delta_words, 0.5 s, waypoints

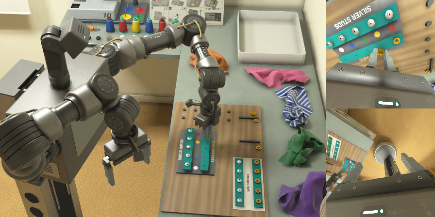R -122 996 878, 0 100 0, -77 0 -64, 110. L 142 1378 1402, 0 100 0, 66 0 75, 18. Base. Camera 1452, -2 66 75, 100 3 0

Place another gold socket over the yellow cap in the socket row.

R right 0 L left 2 down 24 away 3 close 3 B500500500
